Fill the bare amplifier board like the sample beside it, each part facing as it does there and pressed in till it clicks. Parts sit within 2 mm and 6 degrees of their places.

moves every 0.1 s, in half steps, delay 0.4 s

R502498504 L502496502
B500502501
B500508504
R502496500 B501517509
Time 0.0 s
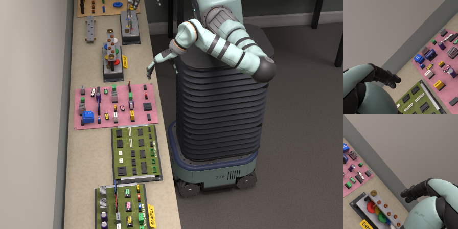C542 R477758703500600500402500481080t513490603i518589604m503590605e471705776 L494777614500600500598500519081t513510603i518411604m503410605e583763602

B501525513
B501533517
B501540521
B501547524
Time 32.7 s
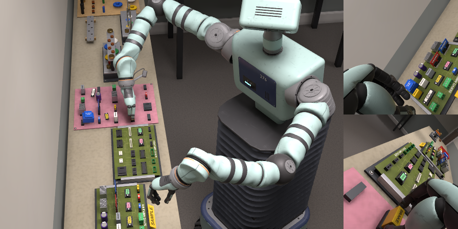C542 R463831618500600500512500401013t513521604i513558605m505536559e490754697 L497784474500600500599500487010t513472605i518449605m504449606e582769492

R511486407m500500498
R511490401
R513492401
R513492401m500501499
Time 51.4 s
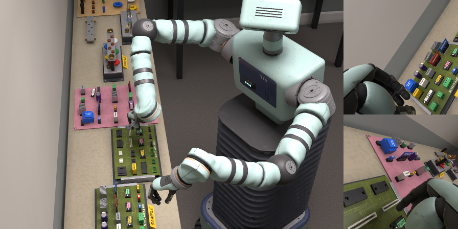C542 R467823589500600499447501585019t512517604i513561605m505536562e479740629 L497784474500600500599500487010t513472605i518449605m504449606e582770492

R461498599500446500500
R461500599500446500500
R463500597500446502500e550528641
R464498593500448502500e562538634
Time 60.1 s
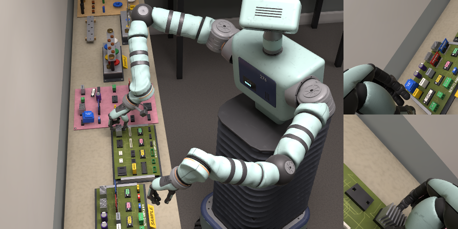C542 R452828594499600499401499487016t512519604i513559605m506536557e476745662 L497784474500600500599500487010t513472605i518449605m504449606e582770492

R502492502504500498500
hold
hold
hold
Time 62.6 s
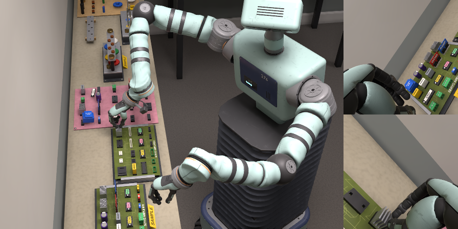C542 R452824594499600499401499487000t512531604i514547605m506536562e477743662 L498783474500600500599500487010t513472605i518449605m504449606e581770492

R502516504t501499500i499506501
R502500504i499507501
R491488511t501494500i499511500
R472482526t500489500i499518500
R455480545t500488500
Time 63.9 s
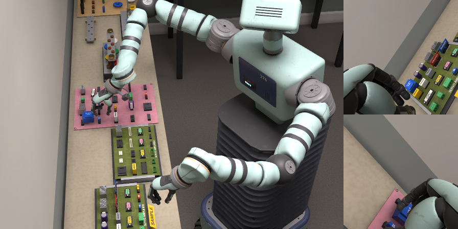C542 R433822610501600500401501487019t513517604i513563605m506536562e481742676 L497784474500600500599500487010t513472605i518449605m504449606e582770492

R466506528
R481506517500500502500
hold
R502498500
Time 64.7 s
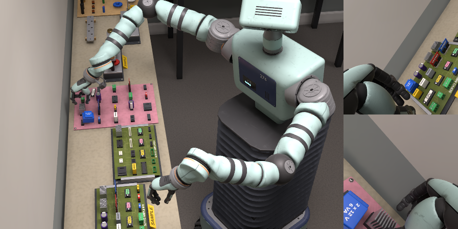C542 R412824628500600500401500487019t513517604i513562605m506536562e482745680 L497784474500600500599500487010t513472605i518449605m504449606e582770492

hold
R504496498
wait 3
R502508502
R502520502
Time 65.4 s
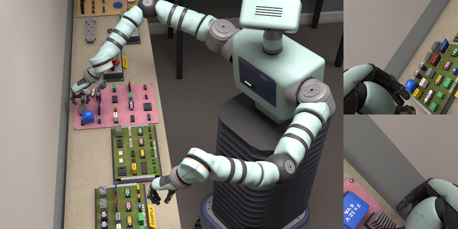C542 R412824628500600500401500487019t513517604i513562605m506536562e481745679 L497784474500600500599500487010t513472605i518449605m504449606e582770492

R502522502
R502520500t500503500i500498500
R504514500
R504506500t500508499i501493499m500500499
Rt500501500i500499500m500500501
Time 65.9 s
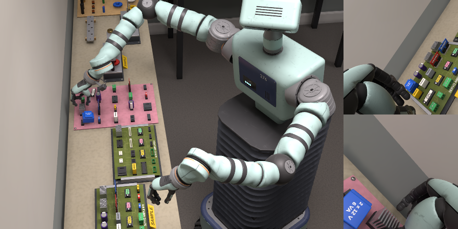C542 R412827628500600500401500487019t513517604i513562605m506536562e481746679 L497784474500600500599500487010t513472605i518449605m504449606e582770492

Rt500505499i501495499m499500500
Rt500500501i500500501m500500501
Rt500503500i500497500
Rt499498500
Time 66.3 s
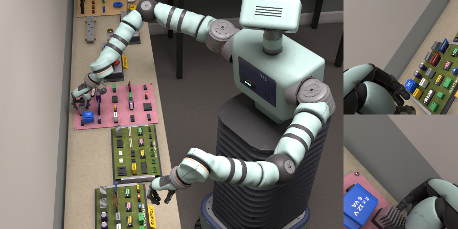C542 R412831628500600500401500487014t513521604i513559605m506536562e480748678 L497784474500600500599500487010t513472605i518449605m504449606e582770492

Rt500498500i500496500
Rt500502500i500499500
Rt501509498i501494498m500500498
Rt501515496i501489496m500500497
Rt501515496i502487496
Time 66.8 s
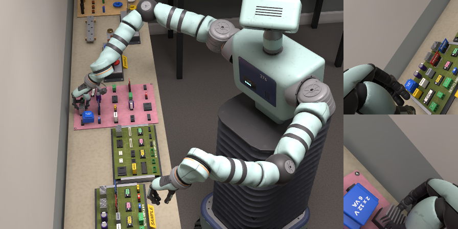C542 R412831628500600500401500487010t513523604i513556605m506536562e480748678 L497784474500600500599500487010t513472605i518449605m504449606e582770492

Rm500500497
R502484500m500500497
R504468500
R511448491i501487496m500500497
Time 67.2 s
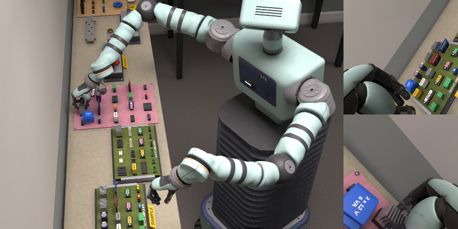C542 R412831628500600500401500487008t513524604i513554605m506536561e480748678 L497784474500600500599500487010t513472605i518449605m504449606e582770492

R523434478
R541440457
R558456438m500500498e499474480
R565476429
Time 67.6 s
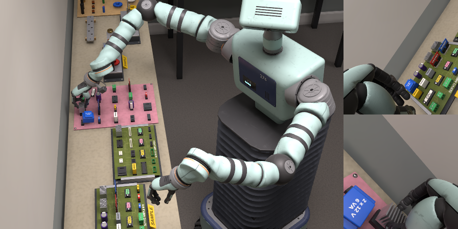C542 R412828628500600500401500487007t513525604i514554605m506536557e481747679 L497784474500600500599500487010t513472605i518449605m504449606e582770492

R569490425500500502500
R569496423m500501499
R569496423
R569496425
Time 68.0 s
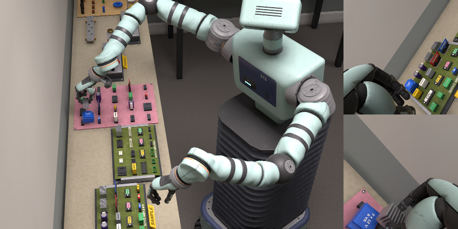C542 R420816619500600500401500487007t513525604i513554605m506536555e482741679 L497784474500600500599500487010t513472605i518449605m504449606e582770492

R571498425
R569502427500500500500
R563508431
R552520444
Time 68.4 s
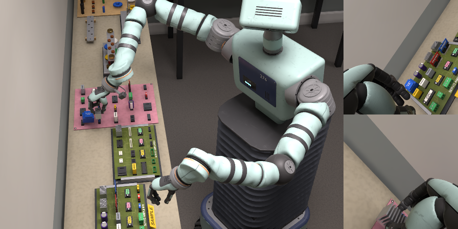C542 R434815602498600500401498487008t513525604i513554605m506537553e480739670 L497784474500600500599500487010t513472605i518449605m504449606e582770492

R537532461498500500500
R523534478
R512530493
R504516500
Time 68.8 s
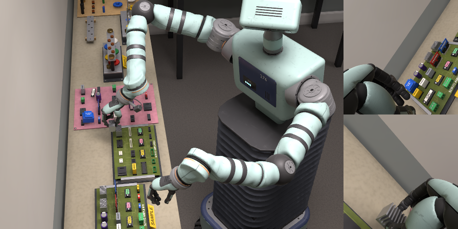C542 R449817586498600500401498488008t513525604i513554605m506537553e477739656 L497784474500600500599500487010t513472605i518449605m504449606e582770492

hold
hold
hold
hold
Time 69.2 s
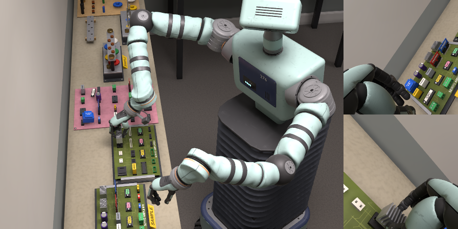C542 R454824580498600500401498488008t513525604i513554605m506537553e476743649 L497784474500600500599500487010t513472605i518449605m504449606e582770492

R500496502500500502500
hold
R500496502
hold
hold
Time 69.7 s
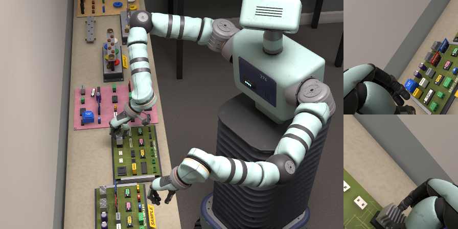C542 R454825580498600500401498487008t513525604i513554605m506537553e476744648 L497784474500600500599500487010t513472605i518449605m504449606e582770492

hold
R502502502500500498500
R502506502
R502506502500500498500
R502504502
R502506502
R502506502
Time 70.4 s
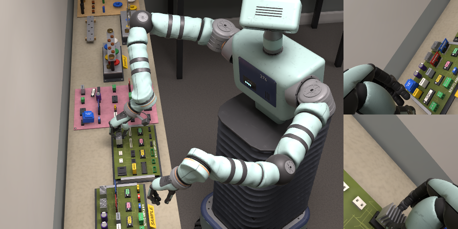C542 R454825580498600500401498487008t513525604i513554605m506537553e476744648 L497784474500600500599500487010t513472605i518449605m504449606e582770492

R502504502
hold
hold
Rt500510497i502490497
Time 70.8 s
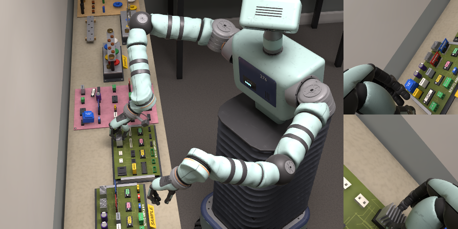C542 R454827580499600500401499487008t513525604i513554605m506537553e475745648 L497784474500600500599500487010t513472605i518449605m504449606e582770492

Rt500503499i501497499
Rt500499500i500501500
Rt500499500
Rt500498500i499502500
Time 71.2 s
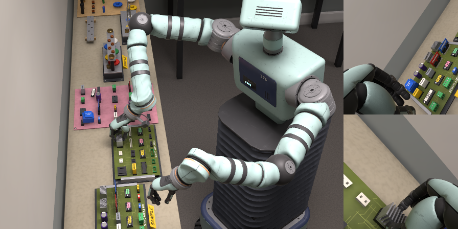C542 R454828580499600500401499487008t513525604i513554605m506537553e475745648 L497784474500600500599500487010t513472605i518449605m504449606e582770492

Rt500498500i500502500
Rt500498500i500502500
R502496500t500498500i500501500m500500501
R502492500t500498500m500499505
R502476502i500501500m500499506
R502464502m500499506
R500472502m499500504
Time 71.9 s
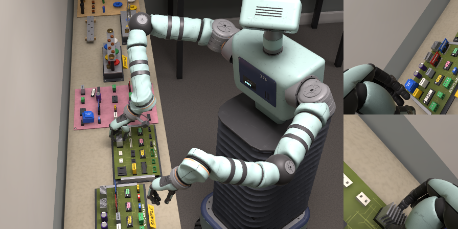C542 R454828580499600500401499488013t513522604i513558605m506537553e475746648 L497784474500600500599500487010t513472605i518449605m504449606e582770492

R498486502502500498500m499500503
hold
hold
R502498500t500499500m500501501
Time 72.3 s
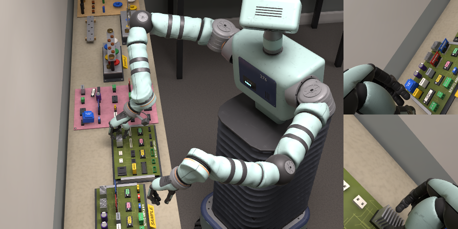C542 R454824580499600500401499487014t512520604i513559605m506536559e476743649 L497784474500600500599500487010t513472605i518449605m504449606e582770492

Rt500504500i500496500
hold
Ri500496500
Rt500504500i500496500
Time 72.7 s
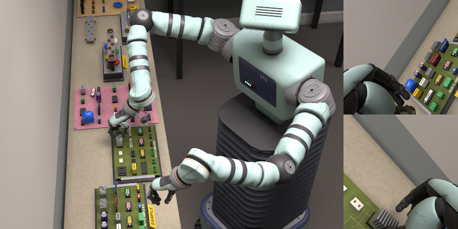C542 R453823580500600500401500487015t512520604i513559605m505536562e476742649 L497784474500600500599500487010t513472605i518449605m504449606e582770492

Ri500496500
Rt500503500i500496500
Rt500503500i500496500
Rt500504500i500496500
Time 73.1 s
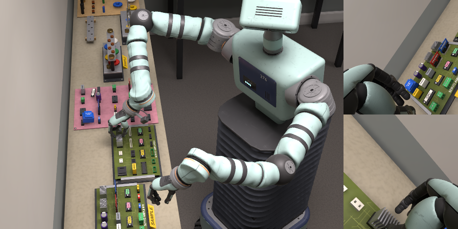C542 R454823580500600500401500487010t513524604i513556605m505537562e476742649 L497784474500600500599500487010t513472605i518449605m504449606e582770492

Ri500496500
Rt500501500
Rt500505498i501494498m500500498
Rt500501500i500499500m500499500
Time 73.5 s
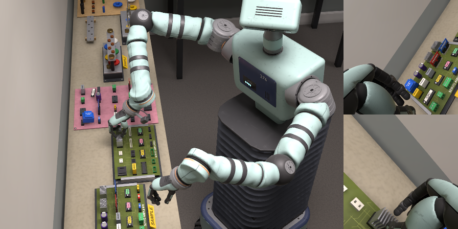C542 R454823580500600500401500487004t513527604i513551605m505537562e476742649 L497784474500600500599500487010t513472605i518449605m504449606e582770492

R502500502t500503499i500496499m500500499
R502504502t501506498i501494498m500500498
R502510502t500499501i500502501m500500501
R502514502t500499500i500501500m500500501
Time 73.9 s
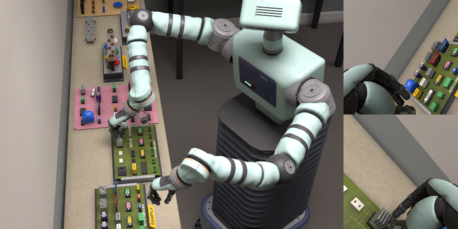C542 R454823580500600500401500487000t513530604i514547605m505537562e476742649 L497784474500600500599500487010t513472605i518449605m504449606e582770492

R502518502t500501500i500499500m500500499
R502524502t501505498i501495498m500500497
R500526502t501507498i501494498
Rm500500497
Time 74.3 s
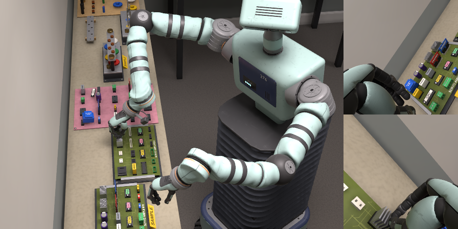C542 R454824580500600500401500487000t513533603i514543604m505537561e476743649 L497784474500600500599500487010t513472605i518449605m504449606e582770492

hold
Rm500500497
hold
R502516502t501506498i501495498
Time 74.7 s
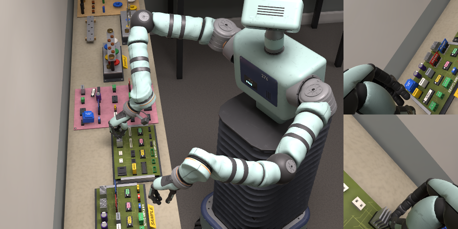C542 R454825580499600500401499488000t513534603i514543604m505537559e476744649 L497784474500600500599500487010t513472605i518449605m504449606e581770492

R502500502t500501500i500500499m500500502
R497482514500506498500t500493501i499509501m500500502
R488466533500518500500t500485501i499517501m500500506
R480460558500534500500t500481501i499520501
R470468582500550500500t500480501i499520501m500499503
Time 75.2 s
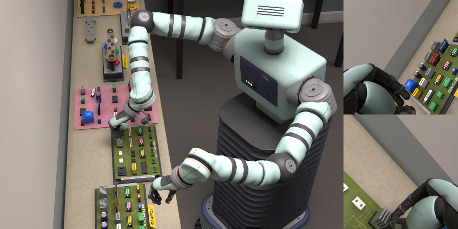C542 R454824580499600500401499488000t513534603i514543604m505537556e476744649 L497784474500600500599500487010t513472605i518449605m504449606e581770492

R461482599500560500500t500481500i500519500m500500501
R455490601502564500500i500513500
R453494602502564500500t500492500
R455494601502564502500
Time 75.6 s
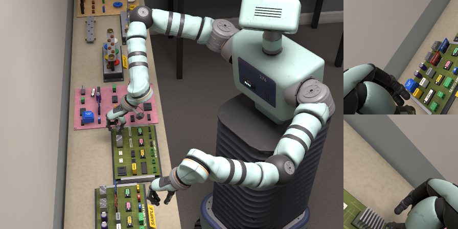C542 R451821585500600500400500497008t513525604i513554605m505536560e476740654 L496784474500600500599500487010t513472605i518449605m504449606e582770492

R457496603502564500500
R457498603502564500500
R457502601502564502500
R455506601502564502500
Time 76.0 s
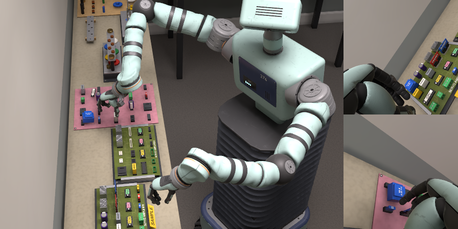C542 R441817608500600499411501546040t513504604i513576605m505536562e478739663 L497784474500600500599500487010t513472605i518449605m504449606e582770492

R457512599500562500500
R459518595500560500500
R464526585502554502500
R471536568502544502500
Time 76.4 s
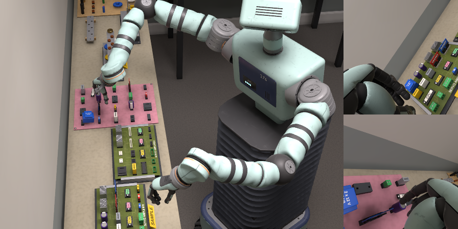C542 R431817631500600500444500583042t513502605i513576605m505536562e479740670 L497784474500600500599500487010t513472605i518449605m504449606e582770492

R481538547500530502500
R492536525500514502500
R499526510502506500500
hold
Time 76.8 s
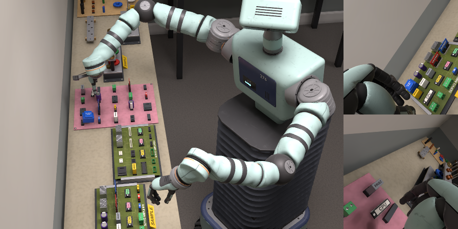C542 R422822652501600499486501599042t513502605i513576605m505536562e478745671 L497784474500600500599500487010t513472605i518449605m504449606e582770492

R504498500
R504496500
hold
hold
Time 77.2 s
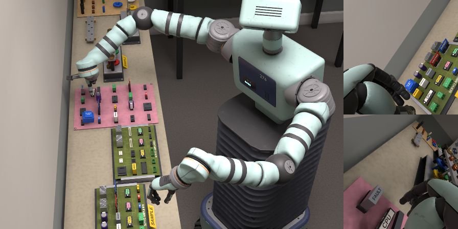C542 R419830659501600500501500600042t513502605i513576605m505536562e477752669 L497784474500600500599500487010t513472605i518449605m504449606e582770492

hold
R504496498
hold
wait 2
R504504500
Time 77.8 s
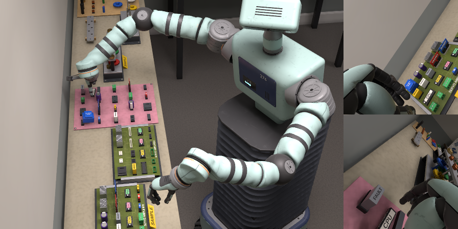C542 R419831659500600500501500600042t513502605i513576605m505536562e477752669 L497784474500600500599500487010t513472605i518449605m504449606e582770492

R504514502
R504516502
R504514500t500501500i500497500
R502510500
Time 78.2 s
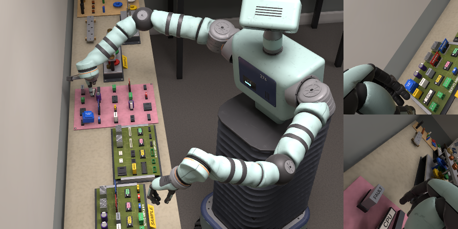C542 R419831658500600500501500600042t513502605i513576605m505536562e477752669 L497784474500600500599500487010t513472605i518449605m504449606e582770492

R502504500t500506500i500492500m500500499
Rt500503500i500499500m500500501
Rt500504500i500495500m500500499
R504498502t500510500i500488500m500500498
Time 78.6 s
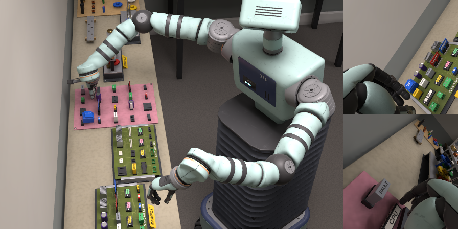C542 R419834658501600500501500600041t513502605i513576605m505536562e476754668 L497784474500600500599500487010t513472605i518449605m504449606e582770492

Rt501515499i501483498
R502490500m500500497
R502478500t501516498i502485497m500500497
R506456496i501485498
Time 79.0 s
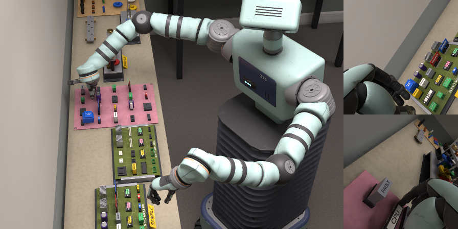C542 R419835658500600500501500600034t513506605i513570605m505536562e476755667 L497784474500600500599500487010t513472605i518449605m504449606e582770492

R511432487t500516498m500500497
R524430466
R538444439500498500500
R546466419500496500500m500500498
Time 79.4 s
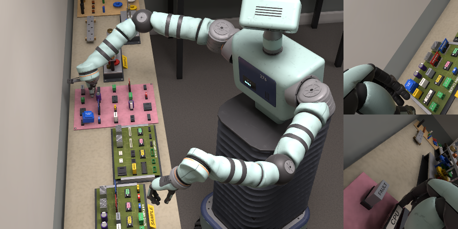C542 R419833659501600500501500600031t513508605i513567605m505536558e476754668 L496784474500600500599500487010t513472605i518449605m504449606e582770492

R550484410
R552494408500498500500
R554498408500496500500m500501498
R556498408500496498500
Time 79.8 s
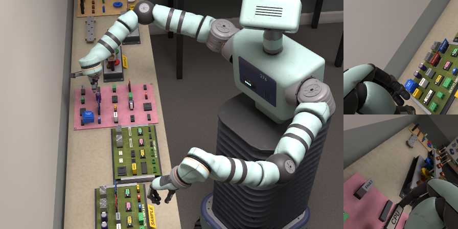C542 R425820649500600500500500600031t513509605i512568605m505536556e478745669 L497784474500600500599500487010t513472605i518449605m504449606e582770492

R554496408500496498500
R552496408
R554496408500498500500
R554496410500496500500
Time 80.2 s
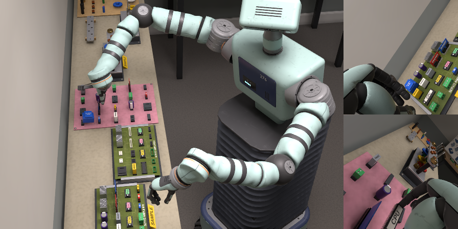C542 R436819628499600500497500600031t513509605i512568605m505537553e476744660 L497784474500600500599500487010t513472605i518449605m504449606e582770492

R552498410
R552498410500498498500
R554496410500496500500
R554496410498496500500
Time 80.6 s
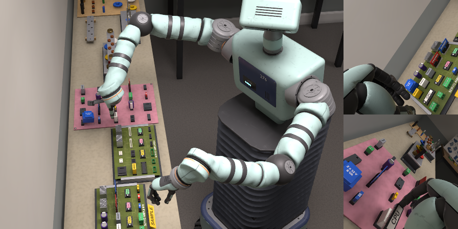C542 R447819607500600501494499600031t513509605i512568605m505538553e476744647 L497784474500600500599500487010t513472605i518449605m504449606e582770492

R552496410498496500500
R550498410
R552498412500498500500
R552498412500496500500
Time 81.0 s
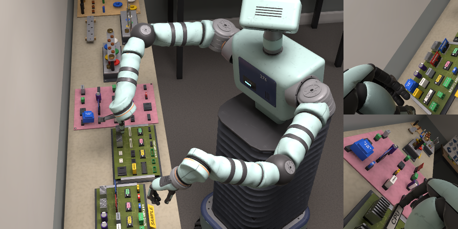C542 R458819587500600501492499600031t513509605i512568605m505538553e478745630 L497784474500600500599500487010t513472605i518449605m504449606e582770492

R550500414498496500500
R545512425498496500500
R534528443
R522536466
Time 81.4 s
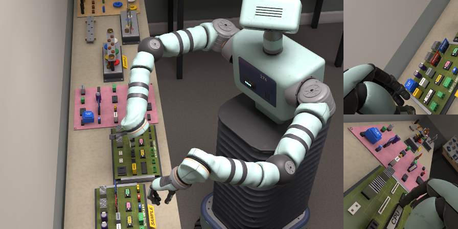C542 R469819567500600502490498599031t513509605i512568605m505538553e485748611 L497784474500600500599500487010t513472605i518449605m504449606e582770492

R511536485
R504526498t499514499i502484498
R500510504
hold
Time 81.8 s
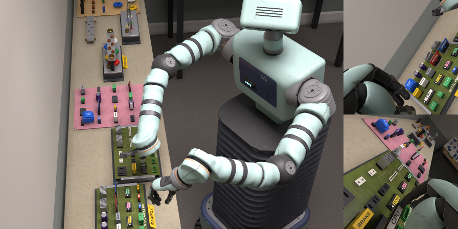C542 R478824551500600502488498599031t513509605i512568605m505538553e497755595 L497784474500600500599500487010t513472605i518449605m504449606e582770492

hold
Rt501516498
hold
hold
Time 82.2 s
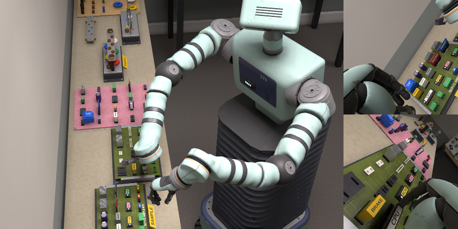C542 R478829549500600501488499599031t511508605i513567605m505538553e501760592 L497784474500600500599500487010t513472605i518449605m504449606e582770492

R501498508
R501498510
hold
Rt502515499
hold
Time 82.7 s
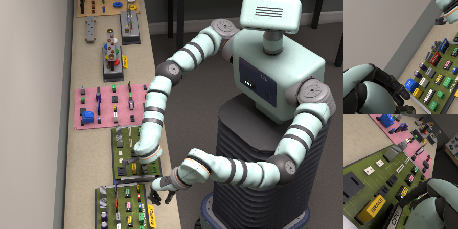C542 R478829549500600501488499599031t511508604i513567605m505538553e501760592 L497784474500600500599500487010t513472605i518449605m504449606e582770492

hold
R502500506
R500504506504502498500
R500506506
